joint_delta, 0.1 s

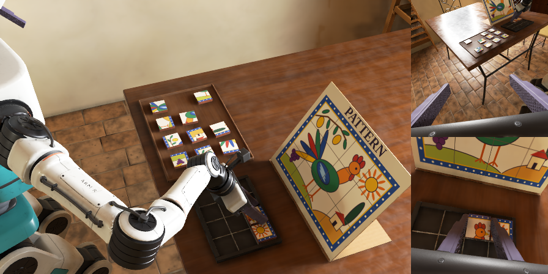R joints 53 83 -77 109 -138 55 66, 480 -510 35, 49 -29 -82, -39 -92 10, 49. L joints -42 39 74 128 -61 92 -51, 274 363 238, 52 -66 -55, -79 -61 -2, 128. Torso joints 315. Camera -107 -948 1066, 47 51 -72, 74 -67 0

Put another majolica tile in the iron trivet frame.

R499499500499499499501510
